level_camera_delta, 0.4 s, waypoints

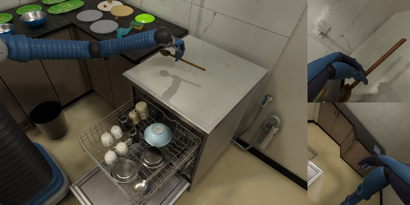R -443 514 236, 0 100 0, 72 0 -70, 116, tips 15 -27 139, 23 111 142, 6 111 142, -11 112 137. L 146 715 1033, 12 98 14, -61 19 -77, 11, tips 15 -28 144, 23 -54 142, 6 -53 142, -11 -53 137. Camera 1439, 0 73 68, 100 -1 0

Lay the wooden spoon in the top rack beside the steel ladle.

R500500500 L473497359501537495489t500485499i498510496m500505498r500503499
